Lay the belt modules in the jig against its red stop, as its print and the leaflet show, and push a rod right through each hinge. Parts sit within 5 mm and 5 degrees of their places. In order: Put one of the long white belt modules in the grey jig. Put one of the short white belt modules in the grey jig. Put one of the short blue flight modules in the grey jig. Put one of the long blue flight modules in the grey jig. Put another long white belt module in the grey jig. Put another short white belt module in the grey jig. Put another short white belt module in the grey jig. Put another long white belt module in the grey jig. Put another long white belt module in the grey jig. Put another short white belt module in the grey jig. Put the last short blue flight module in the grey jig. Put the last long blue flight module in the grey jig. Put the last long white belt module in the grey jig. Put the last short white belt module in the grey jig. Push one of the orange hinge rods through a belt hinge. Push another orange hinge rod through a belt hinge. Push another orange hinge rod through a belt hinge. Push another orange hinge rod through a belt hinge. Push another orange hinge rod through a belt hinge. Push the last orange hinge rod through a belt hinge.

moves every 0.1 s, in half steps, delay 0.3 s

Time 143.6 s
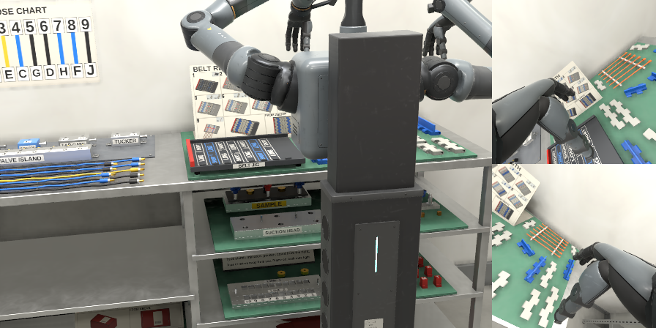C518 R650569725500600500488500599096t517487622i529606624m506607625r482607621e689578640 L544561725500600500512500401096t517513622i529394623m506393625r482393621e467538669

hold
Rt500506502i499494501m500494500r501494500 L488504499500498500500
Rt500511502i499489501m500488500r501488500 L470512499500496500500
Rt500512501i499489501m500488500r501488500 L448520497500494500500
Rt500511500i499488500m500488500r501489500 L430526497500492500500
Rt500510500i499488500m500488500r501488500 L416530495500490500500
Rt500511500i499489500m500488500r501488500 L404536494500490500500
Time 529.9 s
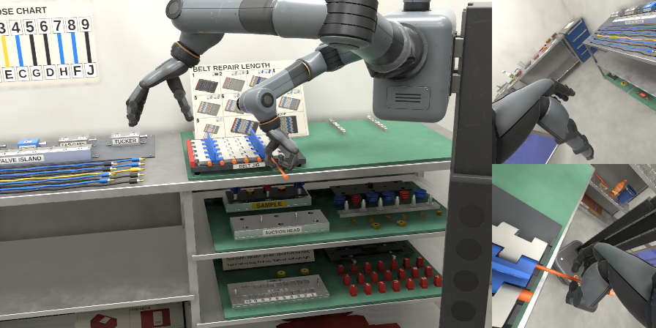C518 R521643670473596500596527496007t517530608i525563609m506544575r487540567e567565723 L453575567500600501600500504096t517513622i529394623m506393625r482393621e543521507

R497498534
R498498520
hold
Rt501501499
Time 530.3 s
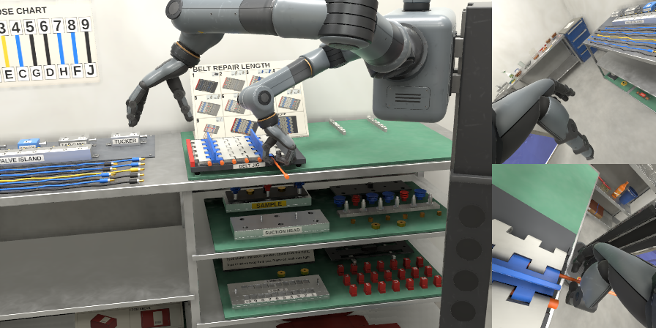C518 R520643679473596501596527496008t517529608i525563609m506544575r487540567e571563727 L453575567500600501600500504096t517513622i529394623m506393625r482393621e543521507

hold
R500500498t501502499
R499492486
R497486474
R500488460
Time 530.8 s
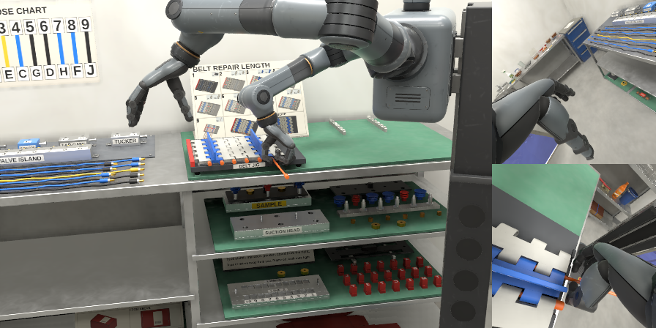C518 R519642681473596501596527496008t517529608i525563609m506544575r487540567e572563728 L453575567500600501600500504096t517513622i529394623m506393625r482393621e543521507

R507494448t499500500
R515498435
R520502422
R522502408
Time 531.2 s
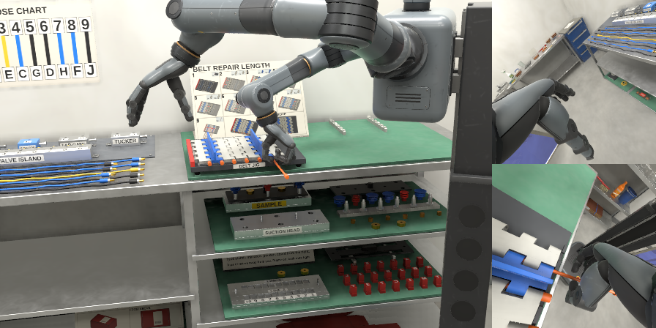C518 R519640676473596501596527496006t518530607i525563609m506544575r487540567e569563726 L453575567500600501600500504096t517513622i529394623m506393625r482393621e543521507

R522502400
R521502398
R518502403
R515502415
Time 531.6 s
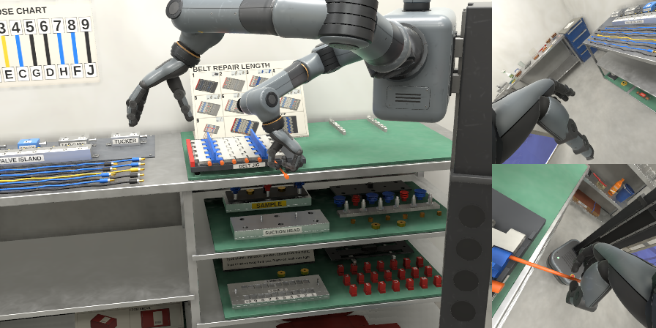C518 R524640656473596501596527496006t517530607i525563609m506544575r487540567e564566720 L453575567500600501600500504096t517513622i529394623m506393625r482393621e543521507

R511502431
R506500462
R503500488
hold
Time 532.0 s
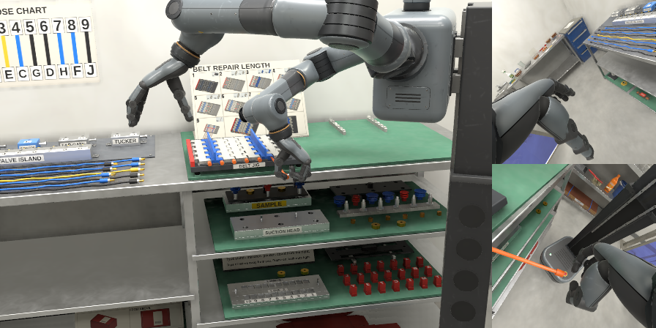C518 R527641638473596501596527496006t517530607i525563609m506544575r487540567e556570708 L453575567500600501600500504096t517513622i529394623m506393625r482393621e543521507

hold
R506506519
R511514533
R510514543
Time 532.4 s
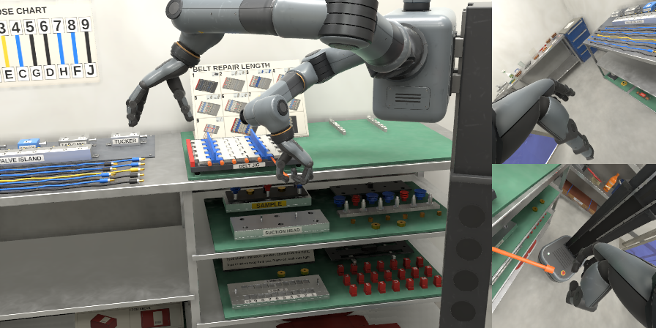C518 R528641633473596501596527496006t517530607i525563609m506544575r487540567e555571704 L453575567500600501600500504096t517513622i529394623m506393625r482393621e543521507

R505508547
R497504550
R490500555
R485498571
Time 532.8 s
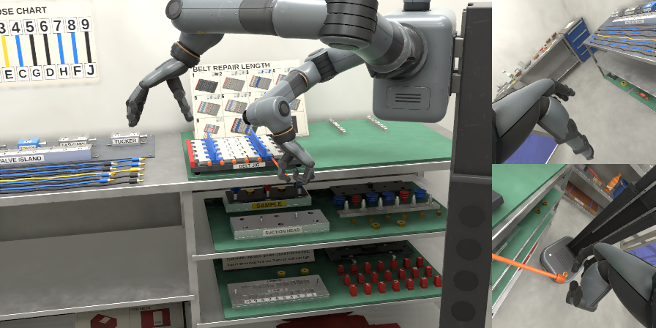C518 R530643640473596501596527496006t517530607i525563609m506544575r487540567e558571709 L453575567500600501600500504096t517513622i529394623m506393625r482393621e543521507

R481496587
R480496596
R480496598
R481496590
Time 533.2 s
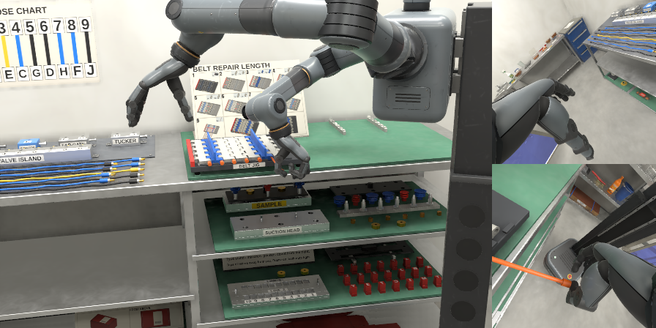C518 R527644654473596501596527496006t517530607i525563609m506544575r487540567e563569717 L453575566500600501600500504096t517513622i529394623m506393625r482393621e543521507

R482496575
R486498555
R492500537
R496500520
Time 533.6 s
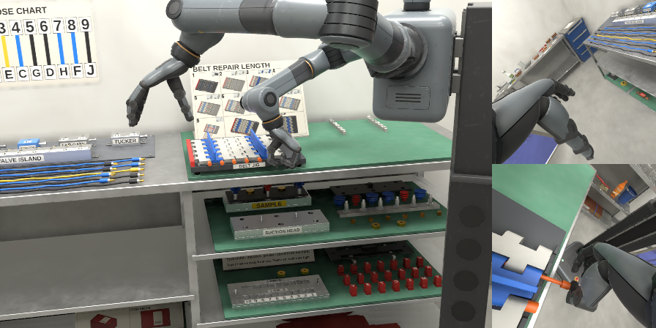C518 R523643674473596500596527496006t517530607i525563609m506544575r487540567e570564726 L453575567500600501600500504096t517513622i529394623m506393625r482393621e543521507

hold
hold
hold
hold
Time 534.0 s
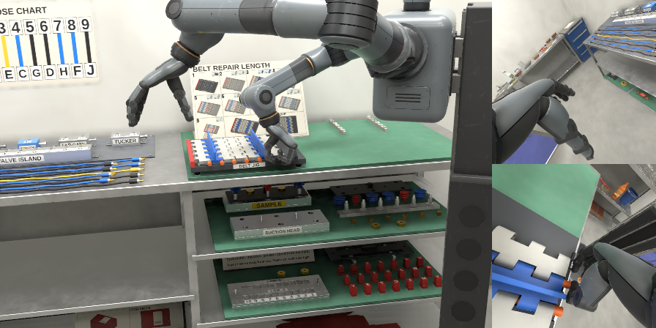C518 R521643681473596501596527496006t517530607i525563609m506544575r487540567e573562729 L453575567500600501600500504096t517513622i529394623m506393625r482393621e543521507

hold
R505484490
R510466481
R522448486
R531440495
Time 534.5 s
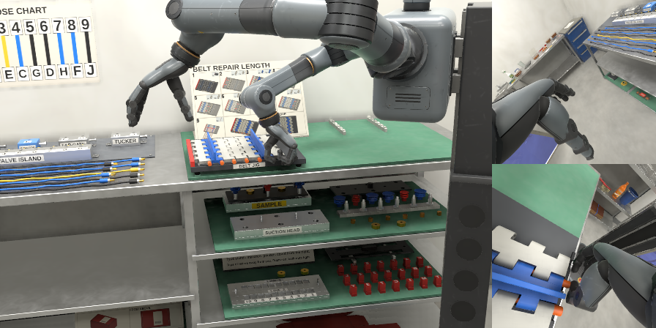C518 R521643681473596501596527496006t517530607i525563609m506544575r487540567e573562729 L453575567500600501600500504096t517513622i529394623m506393625r482393621e543521507

R534444501
R528456503
R516476502
hold
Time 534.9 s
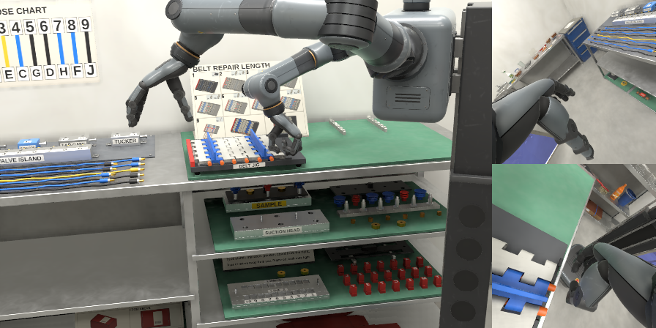C518 R525632678473596501596527496006t517530607i525563609m506544575r487540567e575558731 L453575567500600501600500504096t517513622i529394623m506393625r482393621e543521507

R498500500
hold
hold
Rt500496504i500505506m500500504r500500501
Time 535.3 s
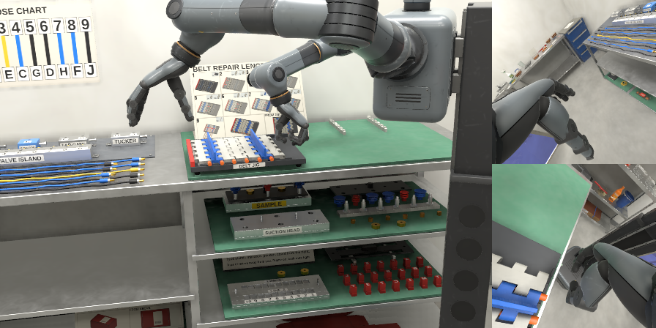C518 R529626679473596501596527496006t517530607i525563609m506544575r487540567e577555734 L453575567500600501600500504096t517513622i529394623m506393625r482393621e543521507

Rt500485513i501518514m500502520r500499513
Rt500473516i503533515m500523541r500509537
Rt500465510i503533508m500555543r497544552
Rt501472503i502524500m500554528r495561540
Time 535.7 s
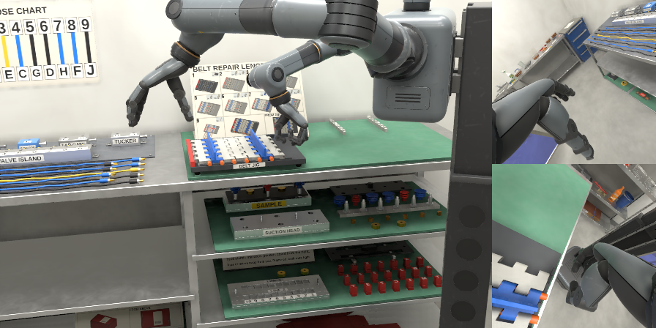C518 R529626679473596501596527496008t517530608i525564610m506544576r487540567e577555734 L453575567500600501600500504096t517513622i529394623m506393625r482393621e543521507

Ri501511498m500539509r496551517
Rt500493499m500519500r498527501
Rt500497499r499513498
Rm500504499
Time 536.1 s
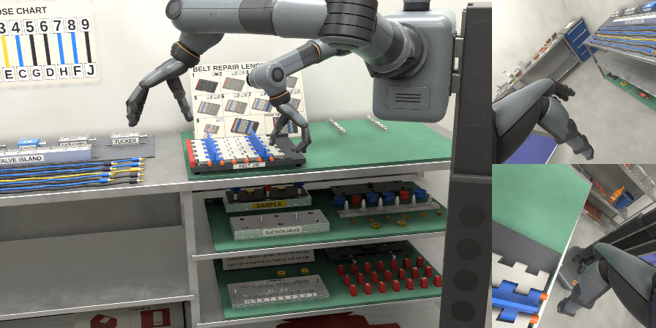C518 R529626679473596501596527496073t517499624i528599625m506578622r486562616e577555734 L453575567500600501600500504096t517513622i529394623m506393625r482393621e543521507

hold
hold
hold
R498498518502498504500t500511502i500496501m500495500r500496500
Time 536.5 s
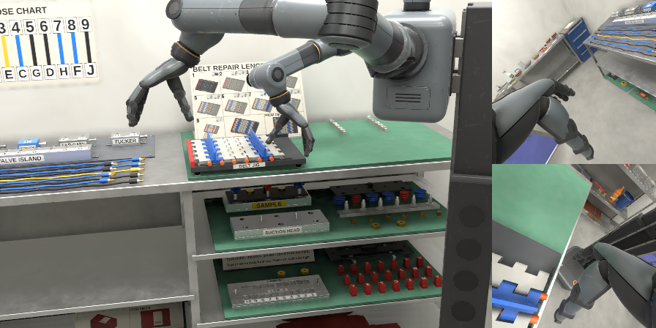C518 R529626679473596501596527496096t517487622i529606623m506607625r482605622e577555734 L453575567500600501600500504096t517513622i529394623m506393625r482393621e543521507

R494494540503494506500t500516502i499491501m500490500r501490500
R490492561503490510500t500517501i499489501m500488500r501489500
R486490575505488513500t500512500i499488500m500488500r501490499
R485490589505486515500t500511500i499488500m500488500r501489500
R482490597504484517500t500513500i499488500m500488500r501489500
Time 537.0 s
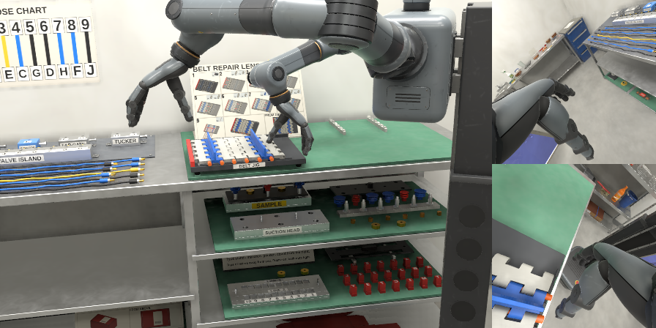C518 R528626683471596501596529498089t517496624i529601625m506602624r482602622e579554735 L453575567500600501600500504096t517513622i529394623m506393625r482393621e543521507

R482496593504486517500t500509500i499488500m500488500r501488500
R486506577505488515500i499490500m500489500r501489500
R491522545503492508500t500502500i500495500m500495500r500495500
R496534520t500499500i500499500m500501500r500496500
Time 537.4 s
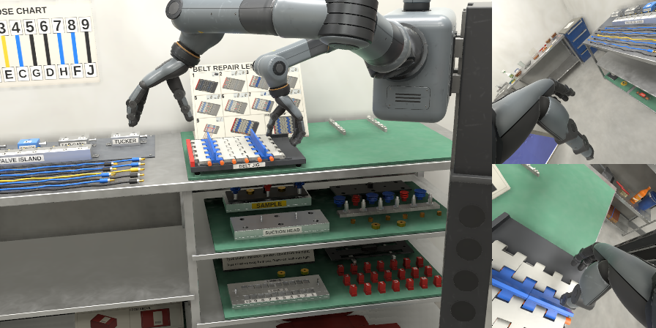C518 R525624699462592500592538507062t517510624i527588625m506589624r484590621e590548740 L453575567500600501600500504096t517513622i529394623m506393625r482393621e543521507

R500526504t500504500i500498500m500500499
Rt499500500i500499500m500498500r500498500
Rt500502500i500498500m500498500
R500498500500500502500t500506499i500496499m500497500
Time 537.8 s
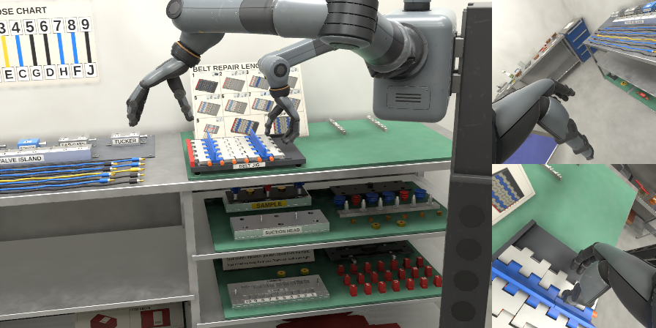C518 R522628713454589499588545515044t517517624i526577625m506578624r485578621e595547742 L453575567500600501600500504096t517513622i529394623m506393625r482393621e543521507

Rt500499500i500499500m500499500
R500500500t500498500i500501500
R500504500t500497500
R498516498500502500500
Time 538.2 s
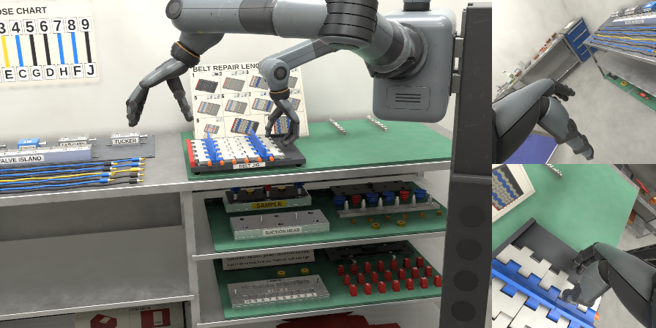C518 R522629713454589499588546515040t517519624i526575625m506577624r485576621e595548742 L453575567500600501600500504096t517513622i529394623m506393625r482393621e543521507

R494526495500506500500
R488522495
R486510497
R490502499
